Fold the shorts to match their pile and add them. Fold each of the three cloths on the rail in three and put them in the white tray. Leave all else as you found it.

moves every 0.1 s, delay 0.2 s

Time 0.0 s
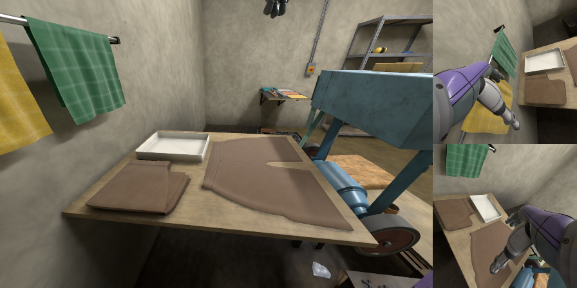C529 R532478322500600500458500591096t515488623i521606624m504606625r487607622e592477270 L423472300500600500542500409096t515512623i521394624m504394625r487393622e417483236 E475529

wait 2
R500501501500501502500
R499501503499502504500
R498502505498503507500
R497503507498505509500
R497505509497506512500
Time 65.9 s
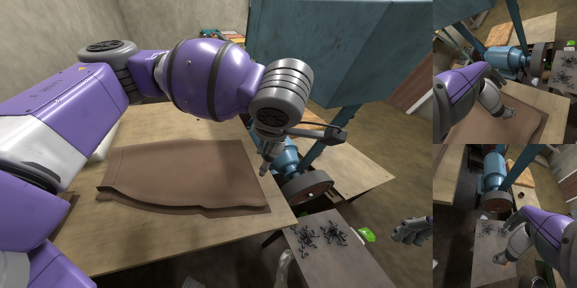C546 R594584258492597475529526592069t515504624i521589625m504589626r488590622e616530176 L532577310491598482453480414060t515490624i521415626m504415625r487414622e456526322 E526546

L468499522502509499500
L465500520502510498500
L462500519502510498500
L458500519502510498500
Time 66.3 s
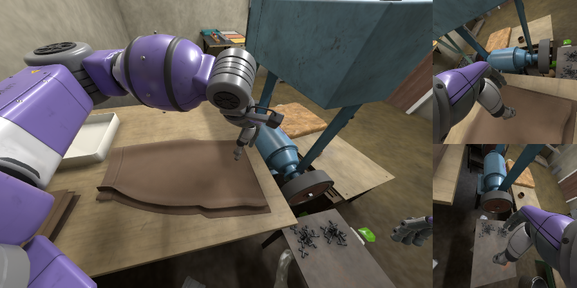C546 R594585258492597475529526592069t515504624i521589625m504589626r488590622e616530176 L519576320491599487442484420060t515490624i521415626m504415625r487414622e436527320 E526546

L456500518502510498500
L455500515502510498500
L453500513502510498500
L453500510502510498500
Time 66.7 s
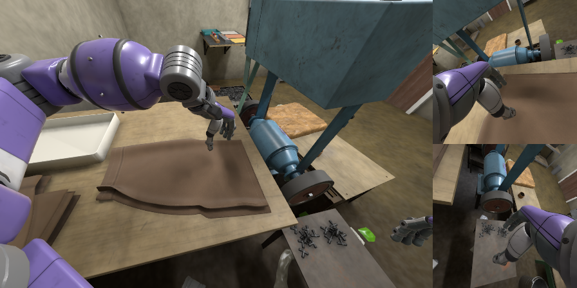C546 R594585258492597475529526592069t515504624i521589625m504589626r488590622e616530176 L501576328493599492430489430060t515490624i521415626m504415625r487414622e415529311 E526546

L454500507502510498500
L454500504502510498500
L455500501502510498500
L457500497502509498500
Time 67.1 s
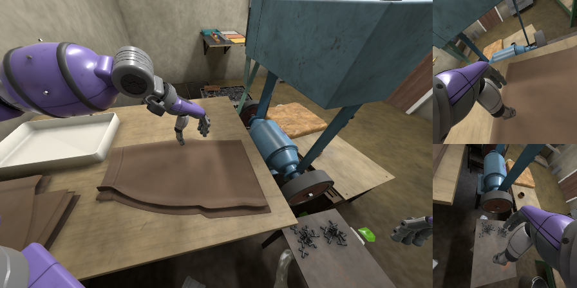C546 R594585258492597475529526592069t515504624i521589625m504589626r488590622e616530176 L481576332495600496420494441060t515490624i521415626m504415625r487414622e396530295 E526546

L458501493501509498500
L458503491501508498500e481501460
L459504491501508498500e484504462
L459505491501507498500
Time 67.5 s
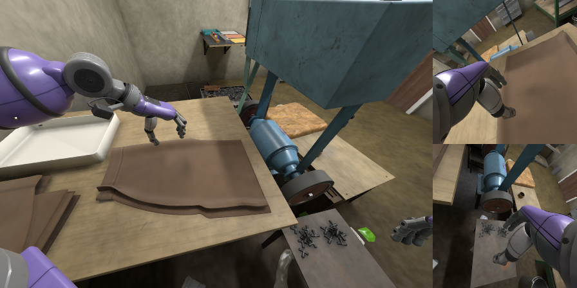C546 R594584258492597475529526592069t515504624i521589625m504589626r488590622e616530176 L463576330499600499412498452060t515490624i521415626m504415625r487414622e384529277 E526546

L458507490501507498500
L458510489500507498500
L457511488501508498500
L458511487501508498500
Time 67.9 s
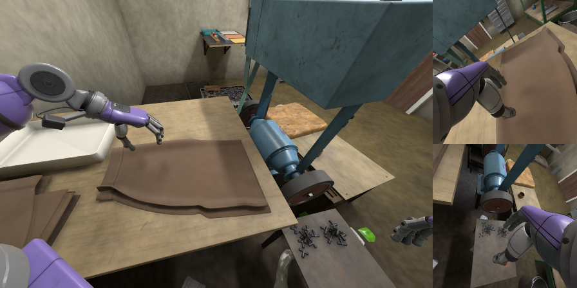C546 R594585258492597475529526592069t515504624i521589625m504589626r488590622e616530176 L445579326502600501408502461060t515490624i521415626m504415625r487414622e379530260 E526546

L458512486501507498500e498508474
L459512485501507498500
L462512485501507498500
L470510487500505499500
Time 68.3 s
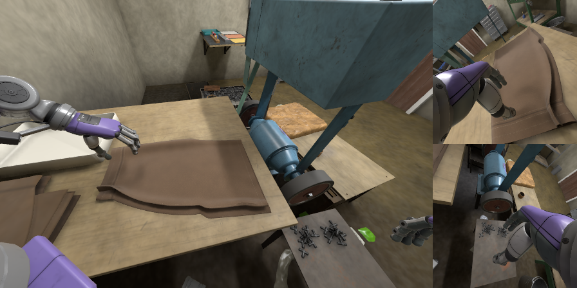C546 R594585258492597475529526592069t515504624i521589625m504589626r488590622e616530176 L428584320506600502404507472060t515490624i521415626m504415625r487414622e377532247 E526546

L479507491500504499500
L489503495
L496501498
hold
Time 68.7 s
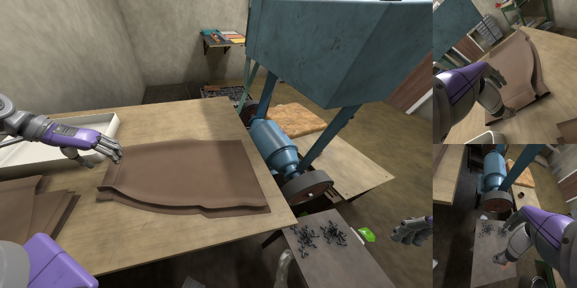C546 R594585258492597475529526592069t515504624i521589625m504589626r488590622e616530176 L416588315509600502403510479060t515490624i521415626m504415625r487414622e377534240 E526546

hold
hold
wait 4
L499509500
L499518501
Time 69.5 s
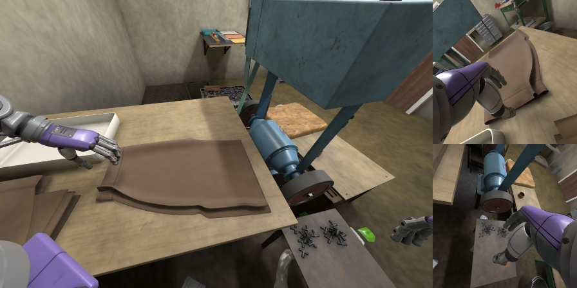C546 R594585258492597475529526592069t515504624i521589625m504589626r488590622e616530176 L416588314509600502403509479060t515490624i521415626m504415625r487414622e377534240 E526546

L499523502
L499521502
L500514501
hold
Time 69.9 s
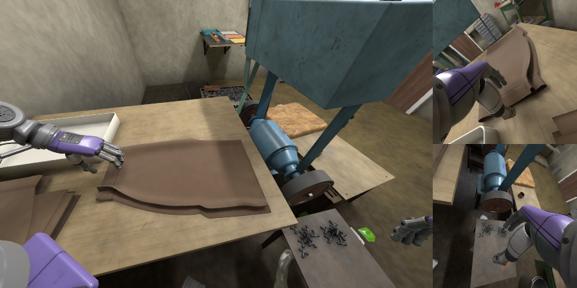C546 R594585258492597475529526592069t515504624i521589625m504589626r488590622e616530176 L415595315509600502403509479060t515490624i521415626m504415625r487414622e377535241 E526546

hold
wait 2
L500502500
L500503500
L500503500
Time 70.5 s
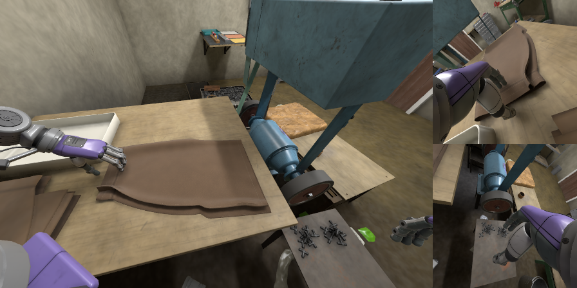C546 R594585258492597475529526592069t515504624i521589625m504589626r488590622e616530176 L415597315509600502403509479060t515490624i521415626m504415625r487414622e377535242 E526546

L500503500
L500503500
L500503500
L500503500
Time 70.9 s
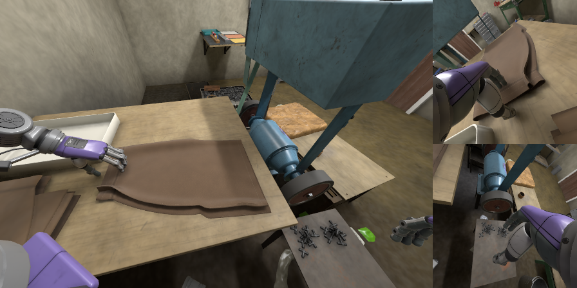C546 R594585258492597475529526592069t515504624i521589625m504589626r488590622e616530176 L415599315509600502403509479060t515490624i521415626m504415625r487414622e377535242 E526546

L500504500
hold
L500503500m500501500
Lt499500501
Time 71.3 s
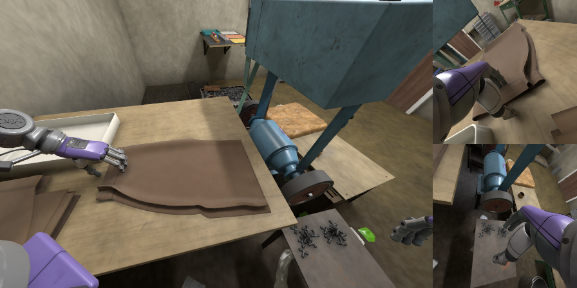C546 R594585258492597475529526592069t515504624i521589625m504589626r488590622e616530176 L415599315508600502403509479060t515491624i521415626m504415625r487414622e377535243 E526546

hold
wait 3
L500504500500500500500
L500504500500500501500
L500504500499500502500t499500500
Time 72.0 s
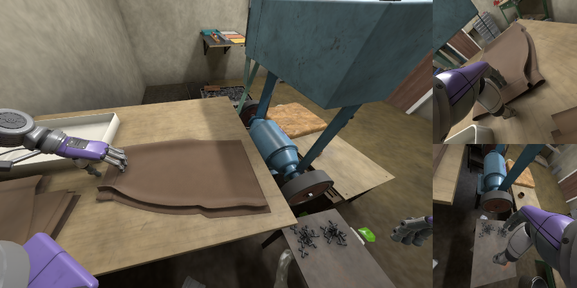C546 R594585258492597475529526592069t515504624i521589625m504589626r488590622e616530176 L415599315508600502403508479060t515491625i521415626m504416625r487414622e377535243 E526546

L500503500499500502500m500499500
hold
L500503500500500501500
hold
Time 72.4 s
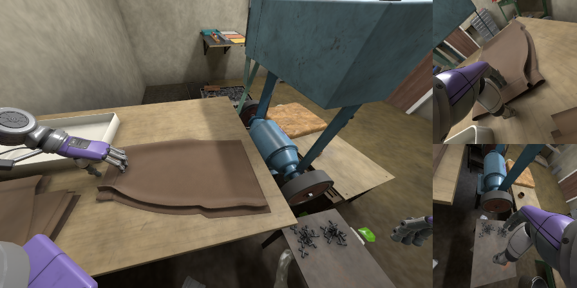C546 R594585258492597475529526592069t515504624i521589625m504589626r488590622e616530176 L415599315505600501402505479060t515490625i521415626m504416625r487414622e377534243 E526546

Lt499501499
L500503500i500501500
hold
Lt501500500
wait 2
Lt500498501m500500501r500505500
L500504500t500492500i500504500m500502500r500507500
Lt501483499i500509500m500504500
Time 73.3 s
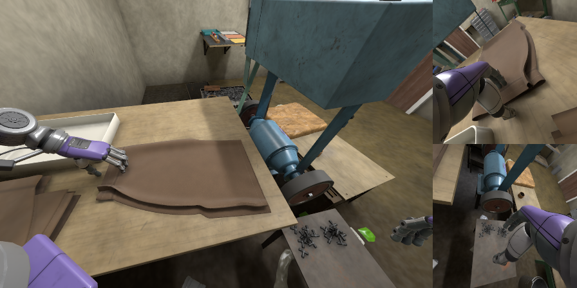C546 R594585258492597475529526592069t515504624i521589625m504589626r488590622e616530176 L416599315505600501402505478060t515491624i521416625m504416625r487415622e377534243 E526546

Lt502474496i500513499m500506499
L499503500t501479496i500514498m500508499r500503500
L498503499t499512501i500499500m500499501r500497500
Lt499520503i500495501
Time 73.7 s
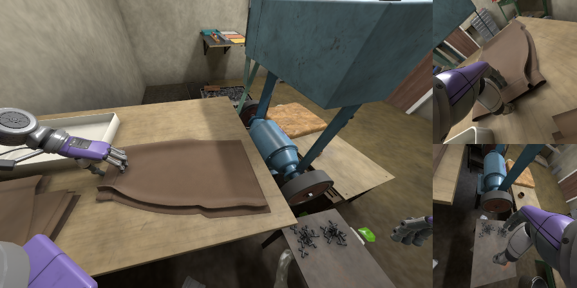C546 R594585258492597475529526592069t515504624i521589625m504589626r488590622e616530176 L416599315505600501402505478041t516476623i521420626m504419624r487421622e377534244 E526546

Lt499519503i500493501m500495502
Lt500507500i500494500
Li500494500
hold
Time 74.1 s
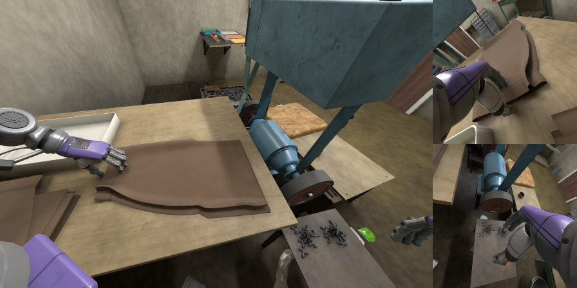C546 R594585258492597475529526592069t515504624i521589625m504589626r488590622e616530176 L416599315505600501403505478051t515486625i521421626m504420625r487419622e377534243 E526546

Lm499497501
Lt500498500i500499500m500499500r500504500
Lt500491500i500504500m500502500r500505500
Lt500497500i500502500r500502500
Lt500497500i500502500m500501501r500502500
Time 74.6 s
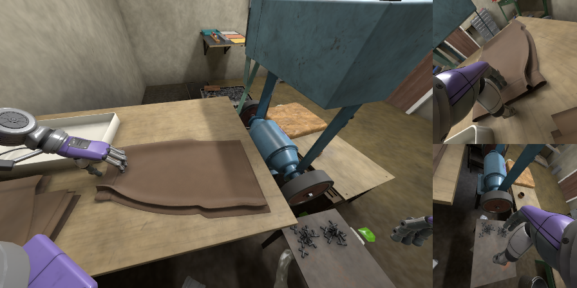C546 R594585258492597475529526592069t515504624i521589625m504589626r488590622e616530176 L416599315505600501403505478055t515488624i521417625m504420625r487419622e377534243 E526546

Lt501489498i500508499m500504500r500503500
L499504500t501481497i500512499m500506500
Lt501480496i500513498m500507499r500503500
Lt499508502i500501501m500501501r500500499
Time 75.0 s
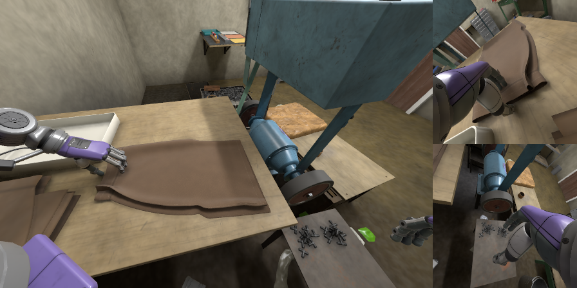C546 R594585258492597475529526592069t515504624i521589625m504589626r488590622e616530176 L416599315505600501403505478046t515481624i521420625m504421625r487423622e377534243 E526546

L498504499t499507502i500500501r500503500
Lt500503501i500502500m500501500r500504500
Lt500495499m500502500
Li500503499r500503500
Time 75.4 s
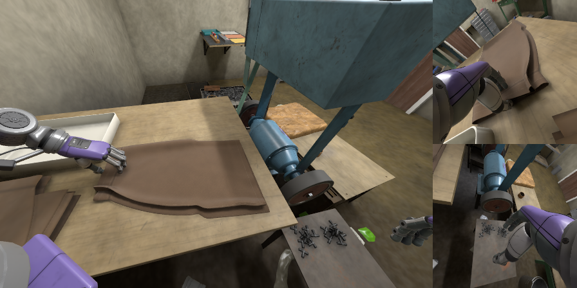C546 R594585258492597475529526592069t515504624i521589625m504589626r488590622e616530176 L416599315505600501403506478034t515474624i521426625m504424625r487426621e377534243 E526546

Lt501490498i500507499m500504500
Lt502481494i500513498m500507499
Lt502478492i500515497m500508498r500501500
Lt501485495m500507499r500502500
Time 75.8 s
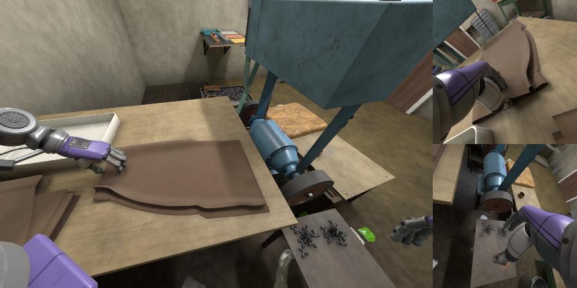C546 R594585258492597475529526592069t515504624i521589625m504589626r488590622e616530176 L416599315505600501403506478028t516469623i521427625m504425624r487430622e377534243 E526546

L499503499t501491497i500511497m500506499r500504500
L499503499t500494499r500504500
Lt501490496i500512497m500506499
L498504499t501489495i499513497m500507499r500503500
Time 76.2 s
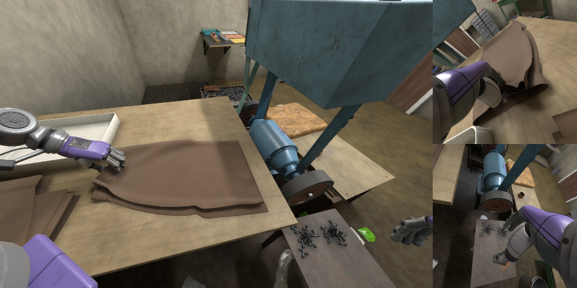C546 R594585258492597475529526592069t515504624i521589625m504589626r488590622e616530176 L416599315505600501402505478005t517453618i521435624m504432623r487432622e377534243 E526546

Lt501488494i499513496r500503500
Lt501487494i499514496m500506499r500503500
Li500514496m500506499r500503500
Lt501486493i500515496
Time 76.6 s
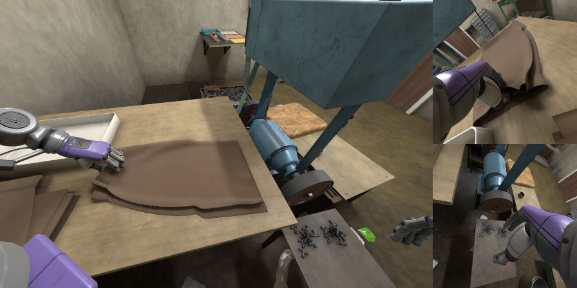C546 R594585258492597475529526592069t515504624i521589625m504589626r488590622e616530176 L416599315505600501402505479002t517453619i521437624m504435623r487436622e377534243 E526546

Lt501485493m501507499
Li499515495r500502500
L498504499t501484492i499516495m500507498
Lm500508498r500502500
Lt502483492
L498504500i500516494r500502499
Li500517494
Lt502482491m500508497r500502500
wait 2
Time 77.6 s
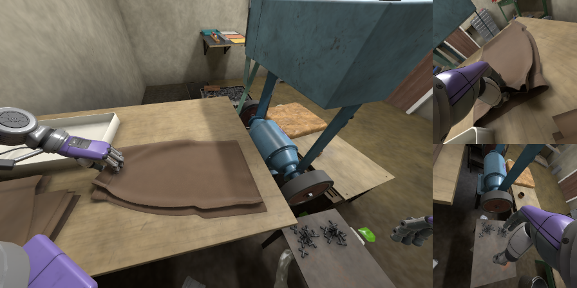C546 R594585258492597475529526592069t515504624i521589625m504589626r488590622e616530176 L416599315505600501402505479001t517453621i521437625m504437624r487441622e377534244 E526546

L499499500
L501494500
L504487501
L507481502m501507498
L510478502499500502500r500501500
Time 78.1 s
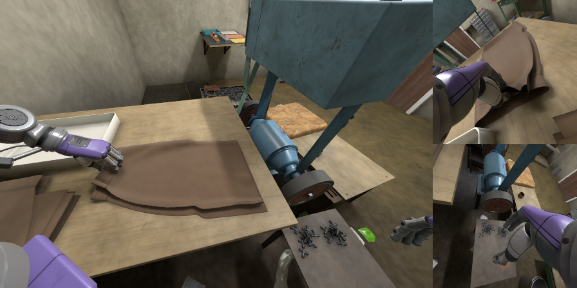C546 R594585258492597475529526592069t515504624i521589625m504589626r488590622e616530176 L416597315505600501402505479000t517453621i521437625m504439624r487442622e377534243 E526546

L512478502499500503500i499518494
L514479503499500504500t501481490
L516479503499500504500i499518493m500507497
L517480503499500504500i500518493r500501500e501498512
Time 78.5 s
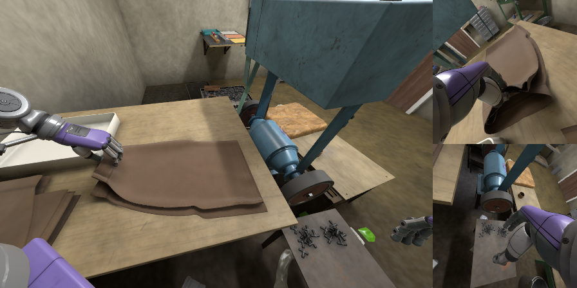C546 R594585258492597475529526592069t515504624i521589625m504589626r488590622e616530176 L421588316501600500402501478000t517453621i521438625m504440624r487443622e377531244 E526546

L518481504499500504500e501499514
L520482505499500504500e501499516
L520484505499500504500t501480490
L516488503499500503500i498518493
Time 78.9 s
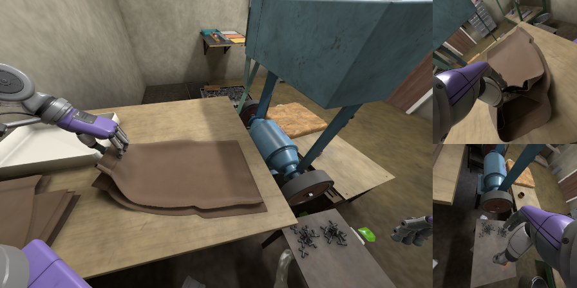C546 R594584258492597475529526592069t515504624i521589625m504589626r488590622e616530176 L428580318495600499402495479000t518454621i522438626m504440624r487444622e377530249 E526546

L512492502500500502500
L507496501i498519493
hold
hold
